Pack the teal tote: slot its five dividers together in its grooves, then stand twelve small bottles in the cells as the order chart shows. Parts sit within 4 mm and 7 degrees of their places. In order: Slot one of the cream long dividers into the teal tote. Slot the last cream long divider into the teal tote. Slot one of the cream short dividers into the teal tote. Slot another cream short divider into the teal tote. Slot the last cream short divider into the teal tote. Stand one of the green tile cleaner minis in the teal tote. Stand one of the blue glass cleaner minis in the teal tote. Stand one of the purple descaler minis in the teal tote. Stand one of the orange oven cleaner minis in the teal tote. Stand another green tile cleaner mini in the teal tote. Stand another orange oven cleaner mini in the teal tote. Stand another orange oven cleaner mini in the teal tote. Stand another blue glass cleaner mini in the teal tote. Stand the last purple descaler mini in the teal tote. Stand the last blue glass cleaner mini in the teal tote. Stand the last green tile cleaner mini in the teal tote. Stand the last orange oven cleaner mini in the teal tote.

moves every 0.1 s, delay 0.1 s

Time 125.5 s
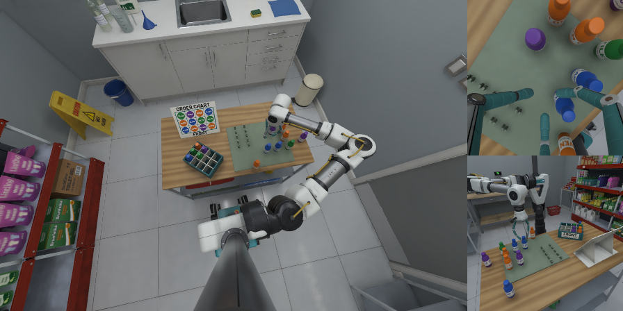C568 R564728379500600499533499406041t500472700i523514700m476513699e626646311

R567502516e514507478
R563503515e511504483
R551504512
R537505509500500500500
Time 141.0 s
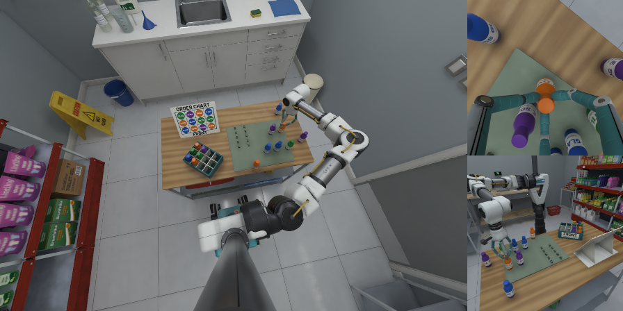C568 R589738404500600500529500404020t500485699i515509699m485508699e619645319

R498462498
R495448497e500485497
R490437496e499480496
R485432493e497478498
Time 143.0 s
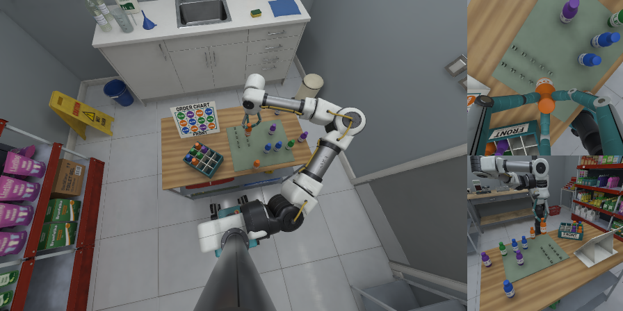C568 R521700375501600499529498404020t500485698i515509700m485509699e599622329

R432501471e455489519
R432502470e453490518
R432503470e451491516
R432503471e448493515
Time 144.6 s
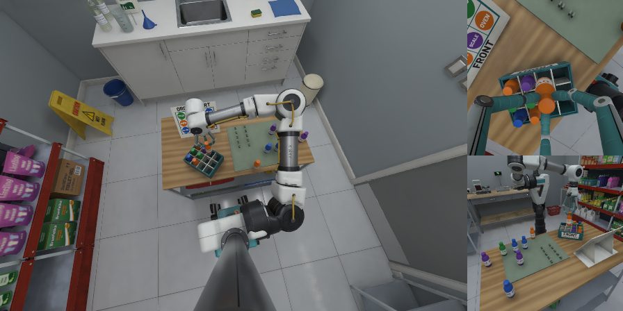C568 R463708350501600497529497404020t500486698i515509700m485509699e551615342

R500507500
R500517500499500500500
R500533501498500499500
R500545501e494525510
R500552500e493527510
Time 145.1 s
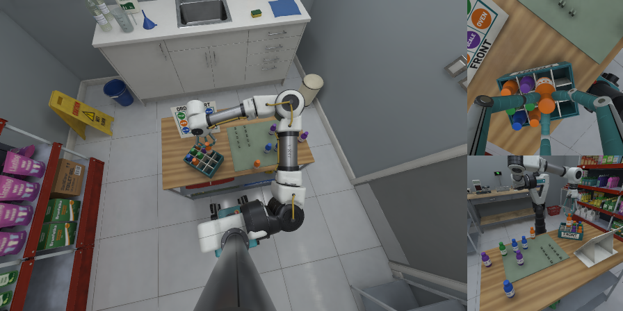C568 R463712350501600496529496404020t500486698i515509700m485509699e551618343

R500552499499500500500e494526509
R500547498e495525508
R499539498e495520506
R499529498
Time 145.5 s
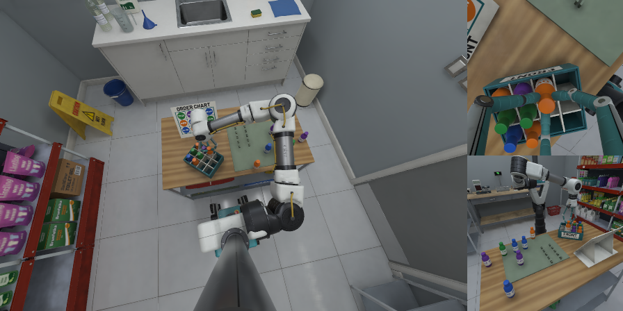C568 R463731350502600494529494404020t500486698i515509700m485509699e548628347

R499520499
R499511498t500510497i479491492
R500505499
hold
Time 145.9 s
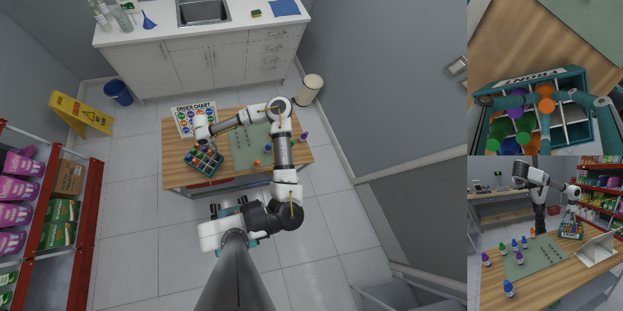C568 R463738350501600494529494404020t500486698i515509700m485509699e547631347

hold
hold
R499490499
R499480499
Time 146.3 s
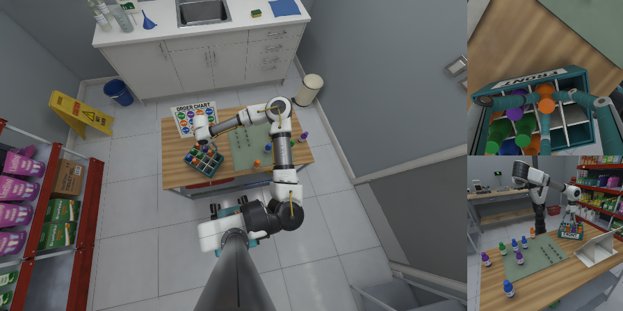C568 R463738350501600494529494404020t500486698i515509700m485509699e547631347

R499463499
R499450499e508474492
R499440498
R499438498
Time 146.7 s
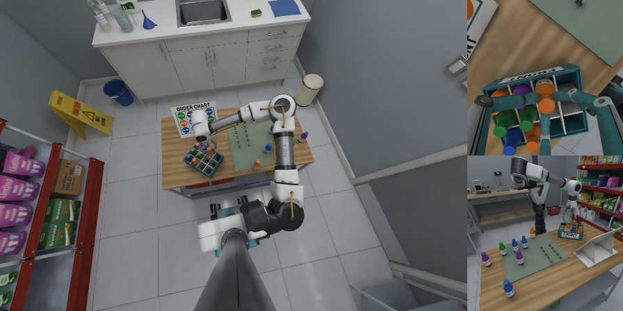C568 R463724350501600494529494404020t500486698i515509700m485509699e549624345

R499447498
R500459499
R500475499
Re501493497
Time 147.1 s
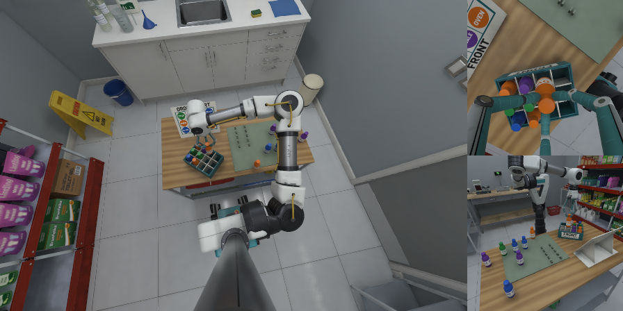C568 R463711350501600494529494404020t500486698i515509700m485509699e551619343

hold
hold
hold
hold
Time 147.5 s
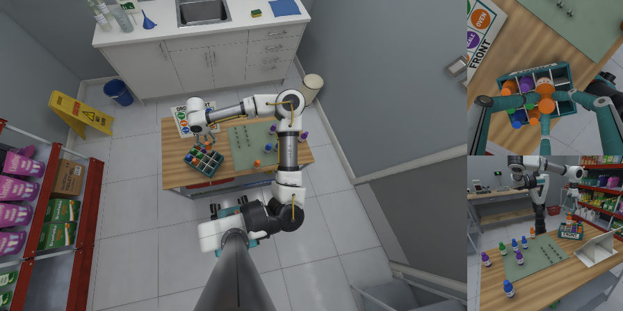C568 R463709350501600494529494404020t500486698i515509700m485509699e551617342

R498507498502500499500
R497517496503500498500
R497533496503500498500
R497545496503500498500e490520508
R498552497e490524509
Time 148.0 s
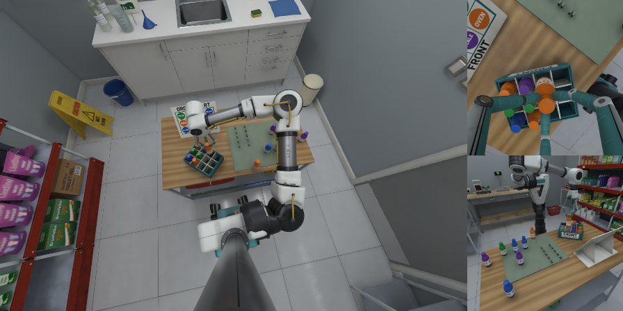C568 R463713350503600496529496404020t500486698i515509700m485509699e549618343

R499552498e491523508
R499546498
R500539498
R499529498
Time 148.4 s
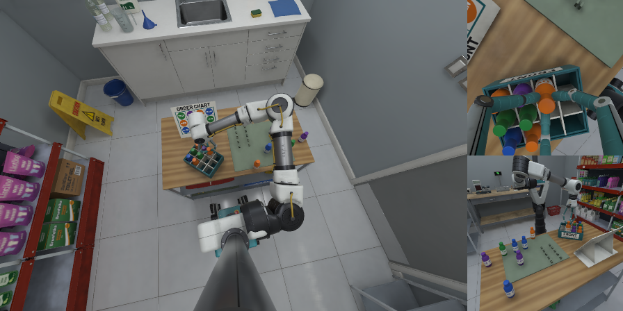C568 R463730350504600498529497404020t500486698i515509700m485509699e546626346

R500520499
R499511499
hold
hold
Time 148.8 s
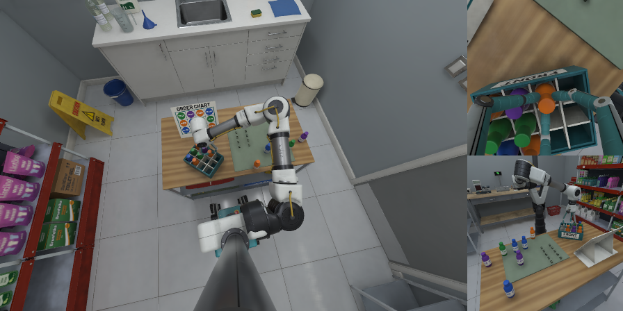C568 R463738350504600498529497404020t500486698i515509699m485509699e545630347

hold
Rt500505499i489495496m510496497
Rt500499500i500500501m500500501
Ri501500500m499500500
Rt500498500i501501500m498501500
Rt500498500i501501500
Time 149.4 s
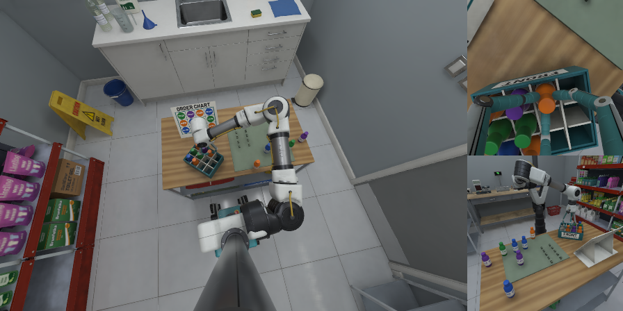C568 R462739350504600498529497404023t500484699i517510700m484510700e544630347

Rt500497500i501501500m498502500
Rt500492500i507504499m493504500
Rt500492500i506503499m494503500
Rt500493501m495502500
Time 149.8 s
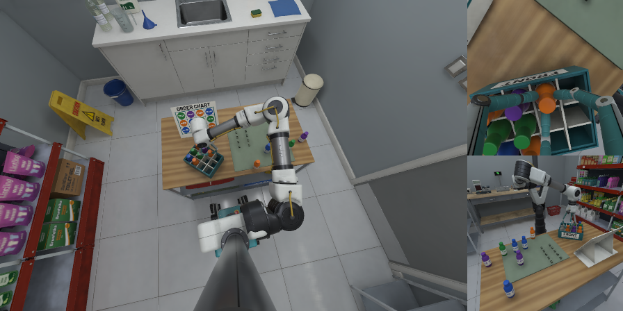C568 R462739350504600498529497404034t500478699i521513699m480513699e544631347

hold
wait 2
R500498499
hold
R500490499
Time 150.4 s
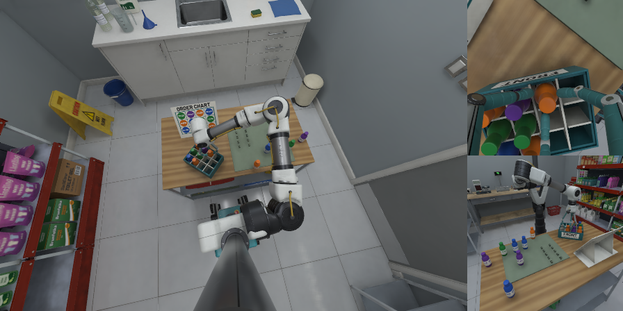C568 R462739350504600498529497404041t500473700i524514699m477514699e544631347

R501478499e506488497
R512469500e518482495
R532469502e537481494
R552477504500500500500e555486493
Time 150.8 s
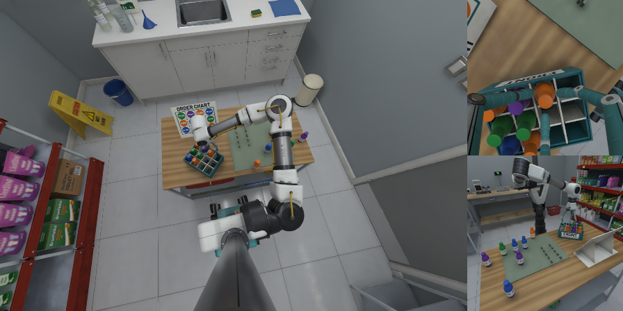C568 R466731350504600498529497404041t500473700i524514699m477514699e550626346

R566486507500501501500e567493491
R572494507e573496487
R574498507
R573498507501501500500
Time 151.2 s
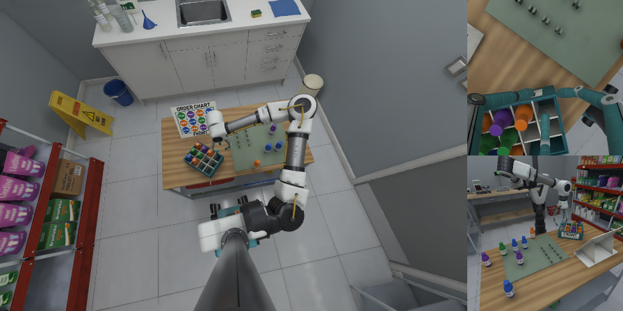C568 R485728353502600498528498404041t500473700i524514699m477514699e566624344

R573499507e571507476
R573499507501501500500e571509471
R573499507e569511467
R574499507500501500500e567515463
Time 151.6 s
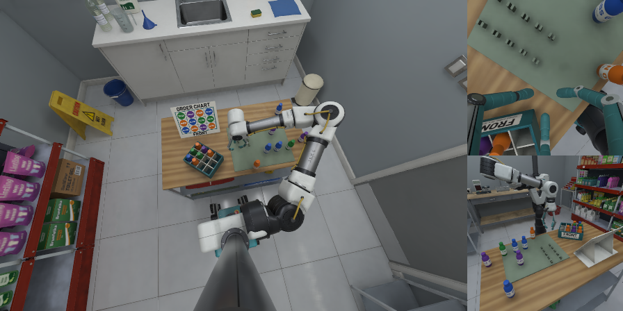C568 R509728356501600499527499404041t500473700i524514699m477514699e589625337

R574499507e564518460
R573500507500501500500e563527457
R573501507e561535454
R572502507501501500500e554536453
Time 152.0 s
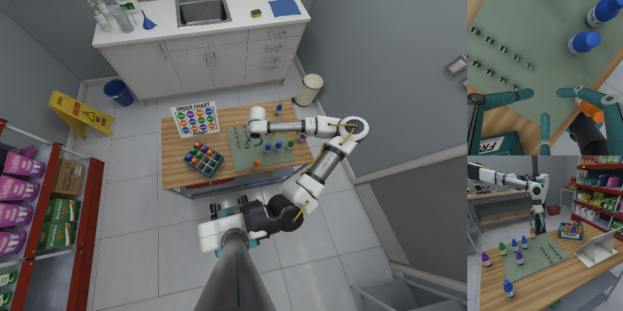C568 R535728360500600499526499404041t500473700i524514699m477514699e615634321

R571503506e547530452
R562504505
R548506504
R531505503
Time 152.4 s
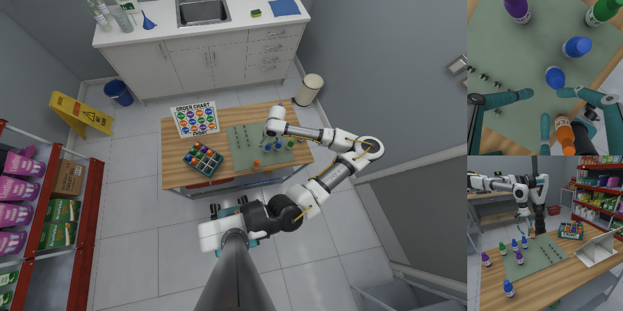C568 R554729362500600500526500403041t500473700i524514699m477514699e626640310

hold
R506501500
hold
hold
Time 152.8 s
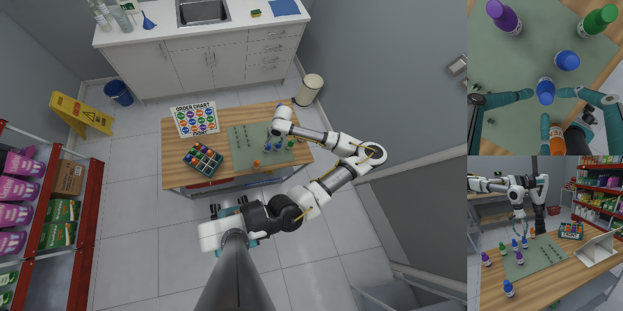C568 R560731363500600500526500403041t500473700i524514699m477514699e629644305

hold
R499508498t500503500i498499500m502499500
R499516498t500505500i496498500m504497500
R499518498t500505500
R499514499t500505500i496498500m504498500
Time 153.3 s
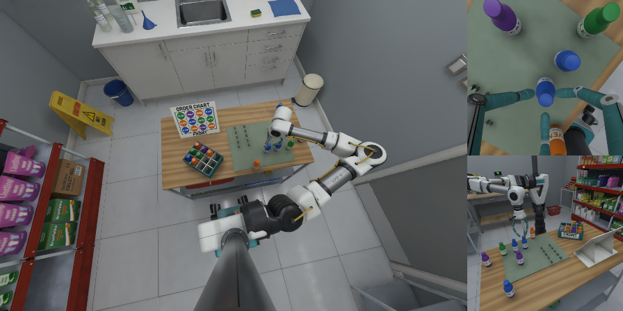C568 R560734363500600500526500403035t500477700i521512699m479512699e629645306

R499507499t500505500i497498500m504498500
R499503499t500505500i497498500m504498500
Rt500505500i497498500m504498500
Rt500505500i497498500m504498500
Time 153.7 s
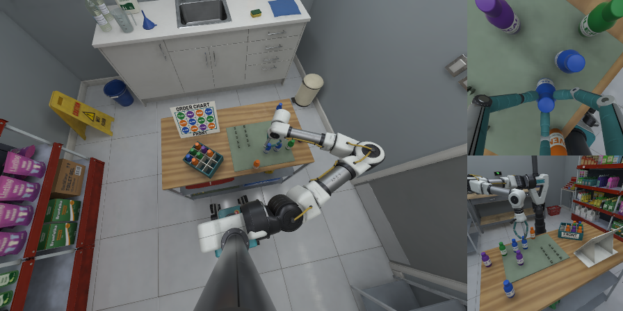C568 R560737363500600500526500403026t500482699i518510699m483510699e629645306

Rt500501500i497498500m500499500
Rt500503499i496498499m504497499
Rt500508497i490494497m511493496
R499496499t500513496i486492495m516491494
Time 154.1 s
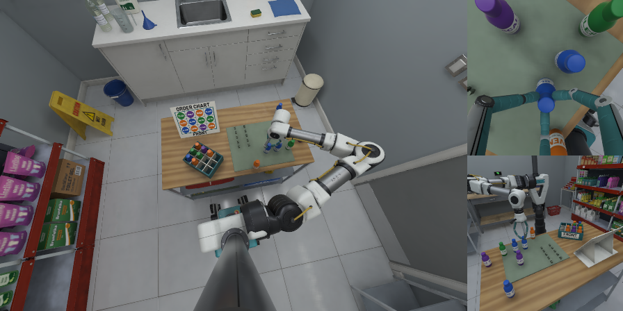C568 R560737363500600500526500403022t500484699i516509699m485509700e629645306

R499489499t500510497i489493496m513493496
R497478498m512494496
R491463497i489493496
R482452495m512493495
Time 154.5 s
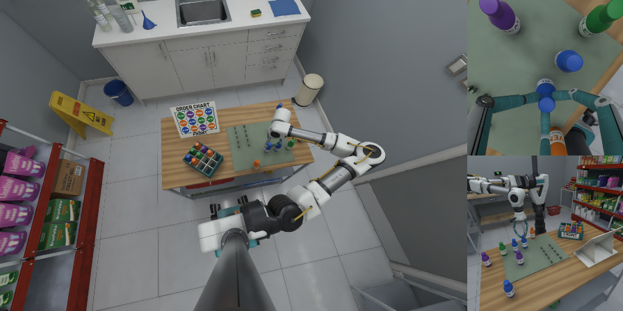C568 R559732362500600500526500403020t500486699i516509699m485509699e629644305

R468447493t500510497i486492495m513492495
R455450490t500511496i485491494m515491494
R443457487499500500500t500513495i483490493m517490493e473469528
R436465485e467468532
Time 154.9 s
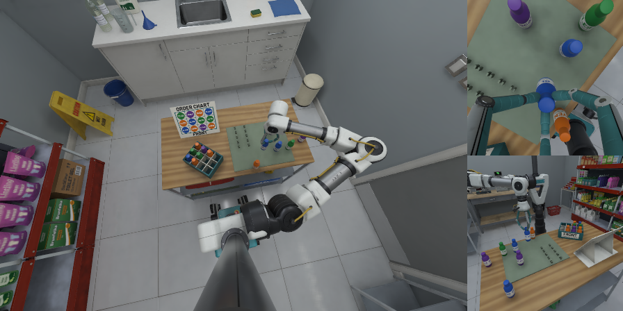C568 R547716360500600500526500403020t500486699i516509699m486509699e624637311

R432472484t500512496e461467534
R430478484e457469534
R429483484e452472534
R428486484499500500500e449474533
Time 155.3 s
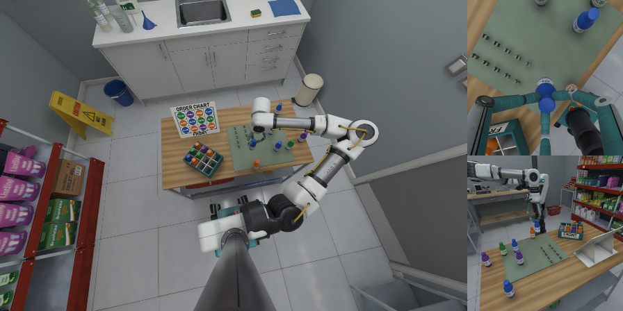C568 R528709356501600499526499403020t500486699i516509699m486509699e613628320

R428489483e445476531
R427490483e443479529
R427492483499500501500e441482526
R427494483e439485523
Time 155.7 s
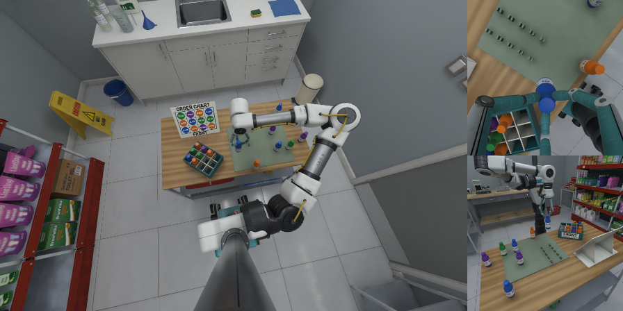C568 R505706351501600499526499403020t500486699i516509699m486509699e595619331

R427495483e437487520
R428496483e435491518
R427497483e434494515
R428498483499500500500e434497512
